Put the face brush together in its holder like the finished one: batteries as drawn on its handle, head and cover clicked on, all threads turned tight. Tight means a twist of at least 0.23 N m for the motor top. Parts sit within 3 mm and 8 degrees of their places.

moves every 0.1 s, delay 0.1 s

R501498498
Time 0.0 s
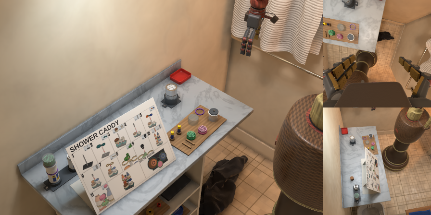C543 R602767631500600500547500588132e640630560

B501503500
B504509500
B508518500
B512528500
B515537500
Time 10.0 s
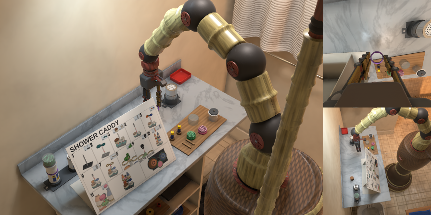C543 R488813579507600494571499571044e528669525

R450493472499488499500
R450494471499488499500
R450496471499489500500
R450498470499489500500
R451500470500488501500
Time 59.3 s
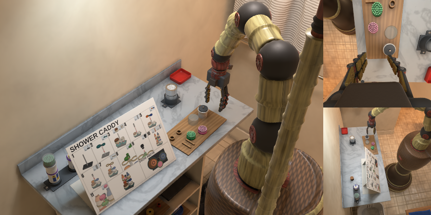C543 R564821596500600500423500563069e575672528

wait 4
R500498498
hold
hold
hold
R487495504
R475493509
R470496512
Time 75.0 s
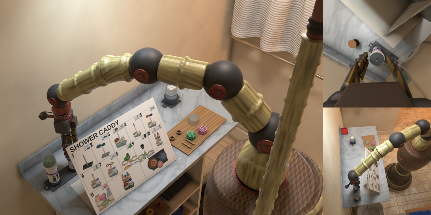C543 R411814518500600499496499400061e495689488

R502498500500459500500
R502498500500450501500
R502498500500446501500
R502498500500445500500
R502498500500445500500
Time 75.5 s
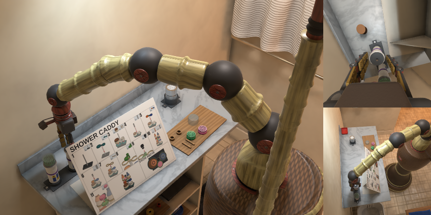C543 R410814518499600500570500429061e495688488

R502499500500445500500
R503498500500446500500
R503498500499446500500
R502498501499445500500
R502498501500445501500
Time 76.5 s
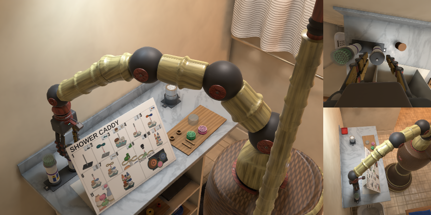C543 R411814518500600500535500594061e495688488

R502498501500446500500
R502498501500445500500
R501499500500445500500
R501498500500445501500
R501498500500445501500
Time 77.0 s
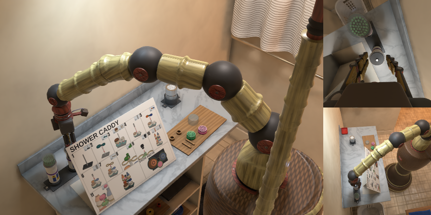C543 R411814518500600500441500580061e495688488

R502497501500445500500
R502498501500445500500
R501498500500445500500
R501499500499446500500
R501498500499446501500
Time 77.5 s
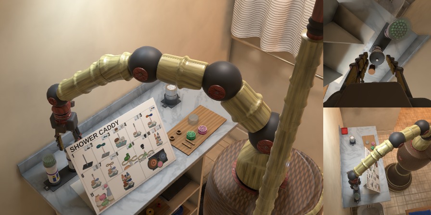C543 R411814518500600500400500493061e494688488

R502498500500446501500
R502497500500451501500
R502498500500460500500
R501498500500477500500
hold
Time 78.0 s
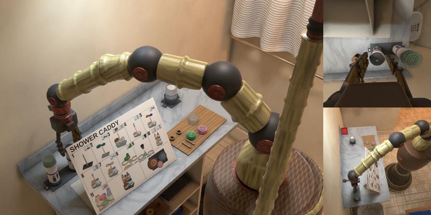C543 R411814518500600500439500421061e494688488

hold
R502498501500500500485
hold
hold
hold
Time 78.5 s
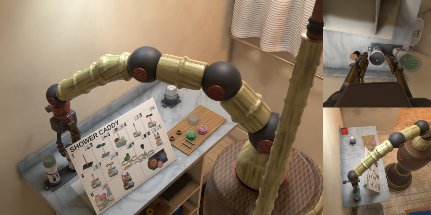C543 R410814518500600500441500419061e494688488

hold
hold
hold
hold
R502498500500500501495
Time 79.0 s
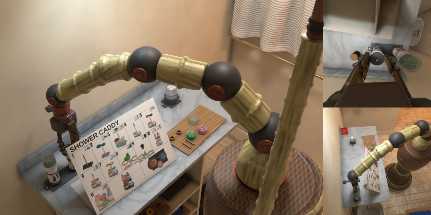C543 R410814518500600500441500419049e494688488

Re499514500
hold
hold
hold
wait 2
R502498500500514500500
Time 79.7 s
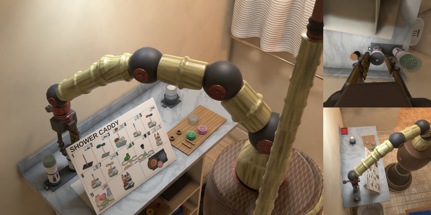C543 R410814518500600500441500419049e495688488

R502498500500529500500
R502498500500541500500
R502498500500549500500
R502499500500554500500
R502499500500555500500
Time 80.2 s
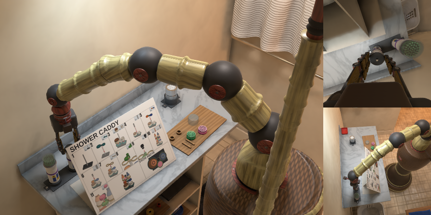C543 R411814518500600500404500471049e495688488

R502499500500555500500
R502499500500555500500
R502499500499555500500
R502499500499555500500
R502499500500555500500
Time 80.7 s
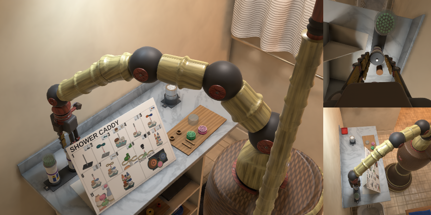C543 R411814518499600500424500565049e495688488

R502499500500555500500
R502499500500555500500
R502499500500555500500
R502499500500555500500
R502499500499555500500
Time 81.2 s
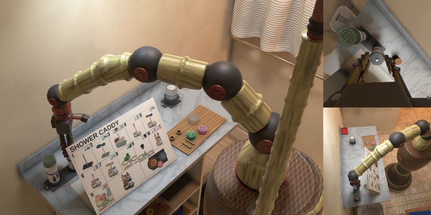C543 R411814518499600500514500599049e495687488

R502499500499555500500
R502499499500555499500
R501499499500555499500
R501499500500555500500
R502499500500555500500
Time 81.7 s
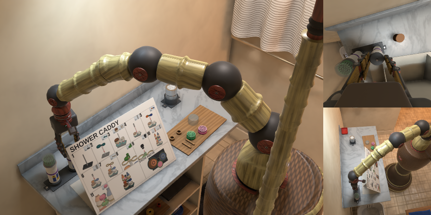C543 R411814518500600500591500542049e494687488

R502499500500555500500
R502499500500555500500
R501499501500555499500
R501499501500555499500
R502499500500555499500
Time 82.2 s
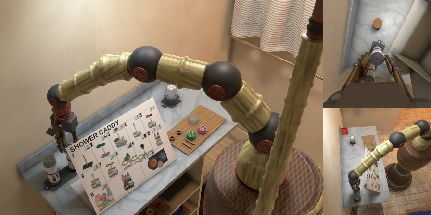C543 R410814518500600500584500446049e494687488

R502499500500555500500
R502499500500553500500
R502499500499548500500
R502499500499540500500
R502499500499524500500
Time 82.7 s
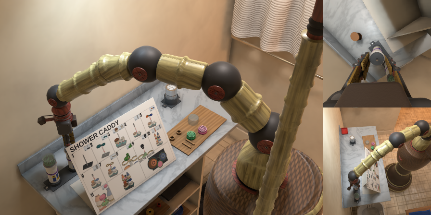C543 R410815518499600500507500400049e494687488

hold
hold
hold
R502499500499500500511
hold
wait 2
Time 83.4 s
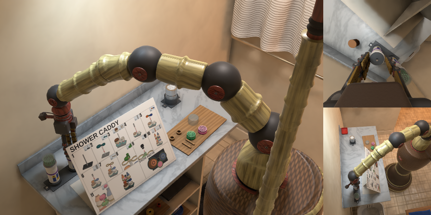C543 R410815518499600500493500400050e494687488

hold
Re499516501
R502497501500493500500
R501497500500481500500
R501497500500467500500
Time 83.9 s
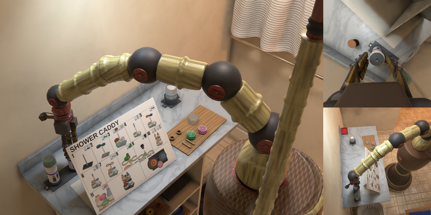C543 R411815518500600500500500400060e495688488

R501498500500455501500
R502498500500449501500
R502498500500447500500
R502498500500446500500
R502498500500446500500
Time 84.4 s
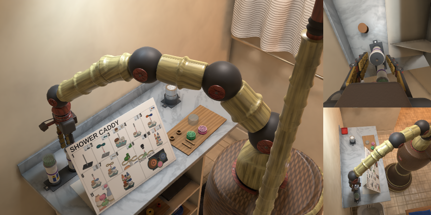C543 R410815518500600500575500434060e494688488

R502498500500447500500
R502498500499447500500
R502498500499446500500
R502498501500446501500
R502498501500450501500
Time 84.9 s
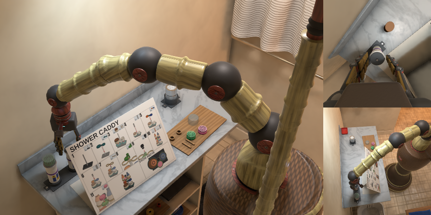C543 R410815518500600500597500526060e494688488

R502498501500457500500
R502498501500469500500
R502498500500485500500
R502498500
hold
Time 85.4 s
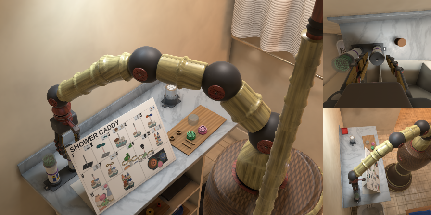C543 R411815518500600500568500573060e494688488

R501498500500501500485
Re500513500
hold
hold
hold
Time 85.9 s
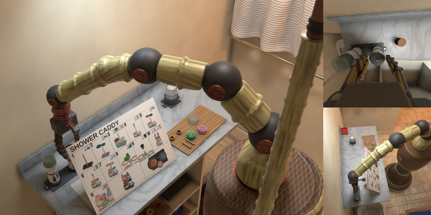C543 R411815518500600500569500573054e495688488

hold
hold
hold
R502498501500500501495
hold
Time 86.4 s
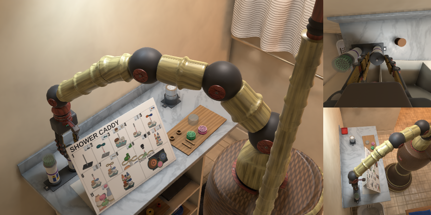C543 R411815518500600500569500573049e495688488

hold
hold
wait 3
R501498500500511500500
R501498500500525500500
R501498500500537500500
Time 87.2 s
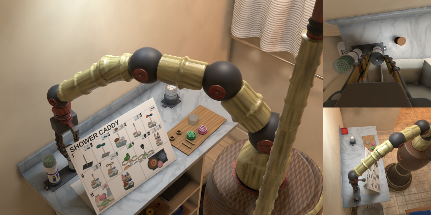C543 R411815518500600500580500560049e495688488

R502498500500543500500
R502498500500542500500
R502498500500537500500
R502498500500532500500
R502498500500528500500
